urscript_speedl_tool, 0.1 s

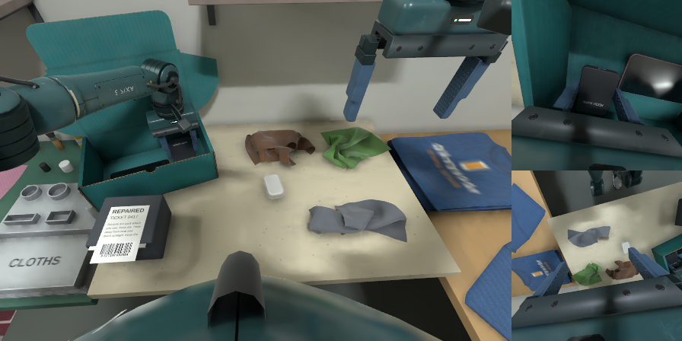R 180 180 268, 0 100 0, -100 0 -5, 110. L -202 463 497, 0 100 0, -93 0 -38, 61. Base. Head -3 48. Camera 495, 0 74 67, 100 0 0

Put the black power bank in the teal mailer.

speedl(in_tool([0.000, 0.000, 0.000, 0.00, 0.00, 0.00]), a=5) # right
rq_move(0) # right
speedl(in_tool([0.000, -0.004, 0.012, 0.00, 0.00, 0.00]), a=5) # left
rq_move(136) # left
set_base([0.000, 0.000, 0.00])
set_head([0.00, 0.00])
